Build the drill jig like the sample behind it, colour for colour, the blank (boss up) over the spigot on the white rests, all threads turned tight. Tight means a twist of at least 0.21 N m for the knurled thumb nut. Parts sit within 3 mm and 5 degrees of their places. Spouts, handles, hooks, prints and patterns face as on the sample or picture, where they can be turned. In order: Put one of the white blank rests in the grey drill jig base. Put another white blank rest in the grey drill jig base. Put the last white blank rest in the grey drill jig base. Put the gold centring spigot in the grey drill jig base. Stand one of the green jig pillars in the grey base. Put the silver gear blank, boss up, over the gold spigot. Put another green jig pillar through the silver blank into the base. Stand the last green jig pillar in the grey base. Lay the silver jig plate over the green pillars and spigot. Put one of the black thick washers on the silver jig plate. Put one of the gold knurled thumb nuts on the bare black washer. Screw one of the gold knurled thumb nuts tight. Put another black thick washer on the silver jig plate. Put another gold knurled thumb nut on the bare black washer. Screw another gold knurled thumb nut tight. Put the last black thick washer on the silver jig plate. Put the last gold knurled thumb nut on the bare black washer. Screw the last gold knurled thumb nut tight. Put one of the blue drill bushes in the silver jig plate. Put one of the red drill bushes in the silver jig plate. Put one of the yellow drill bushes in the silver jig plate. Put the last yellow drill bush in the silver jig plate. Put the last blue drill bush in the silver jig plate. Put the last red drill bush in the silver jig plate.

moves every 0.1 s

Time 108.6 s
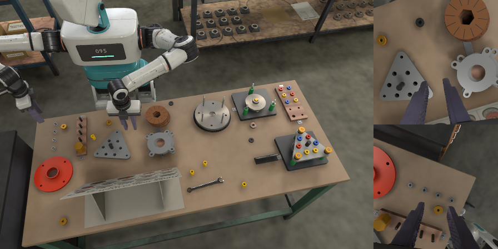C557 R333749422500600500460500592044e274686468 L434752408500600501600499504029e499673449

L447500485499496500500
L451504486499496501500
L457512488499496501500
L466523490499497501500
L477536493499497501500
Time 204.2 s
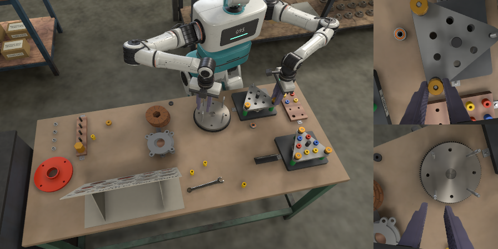C557 R519749434500600500595500470033e447684456 L611764457500600500492500600029e662698511

L500500500500550500500
L500500500500552500500
L500500500500552500500
L500500500500552500500
L500499500500552500500
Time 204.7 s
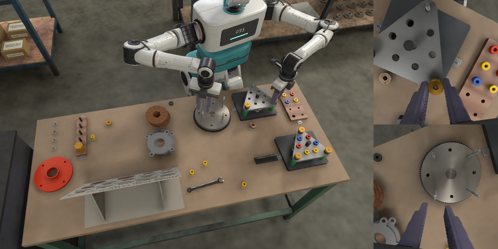C557 R519749434500600500595500470033e447684456 L610764457500600500577500563029e662700511

L500499501500552500500e500500500
L500499501500552500500
L500499501500552500500
L501499501500552500500
L501499501500552500500
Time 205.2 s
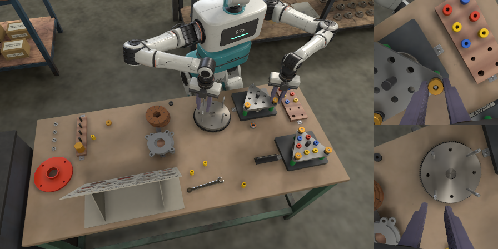C557 R519749434500600500595500470033e447684456 L610764457500600500596500471029e662701511

L501499501500552500500
L501499501500552500500
L501499501500552499500
L501499500500552499500
L502499500500552500500
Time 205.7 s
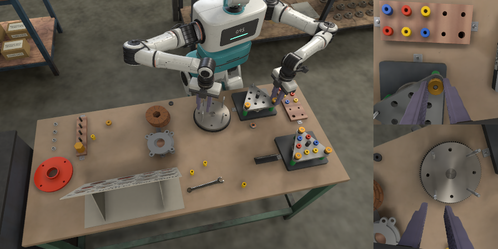C557 R519749434500600500595500470033e447684456 L610764457500600500529500404029e662703511

L502499500500552500500
L502499500500552499500e500499500
L502499500500552499500
L502499500499552500500
L502499499499552500500
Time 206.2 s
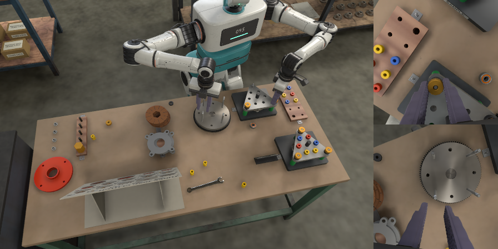C557 R519749434500600500595500470033e447684456 L610764457500600500436500423029e662703511

L502499499500552500500
L501499499499552500500
L501499499499552500500
L501499499499548500500
L501499499499530500500
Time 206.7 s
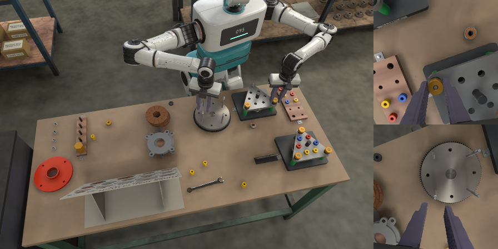C557 R519749434500600500595500470033e447684456 L610764457500600500400500508029e662705511

L501499499499511500500
hold
hold
L501499499500499500511
hold
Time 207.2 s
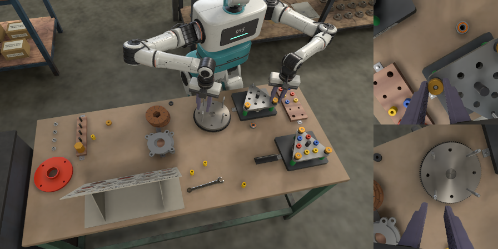C557 R519749434500600500595500470033e447684456 L610764457500600501402500518029e662705511

hold
hold
L499500500500496500500
L499500500500478500500
L500500500500459500500e500496500
